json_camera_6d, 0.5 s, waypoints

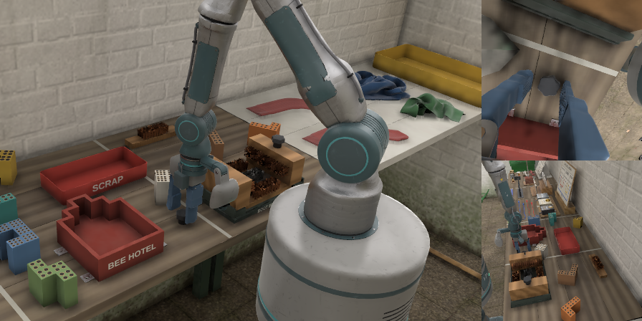R -125 136 1417, -10 87 48, 72 40 -57, 50. Base. Camera 843, 11 -87 -48
{"arm": {"position": [-0.125, 0.136, 1.417], "rotation": [0.691, -0.287, 0.663, 0.716, 0.399, -0.574], "gripper": 0.050}, "base": [0.000, 0.000, 0.000]}

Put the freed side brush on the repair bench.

{"arm": {"position": [-0.105, 0.042, 1.381], "rotation": [0.854, -0.174, 0.491, 0.511, 0.456, -0.729], "gripper": 0.063}, "base": [0.000, 0.000, 0.000]}
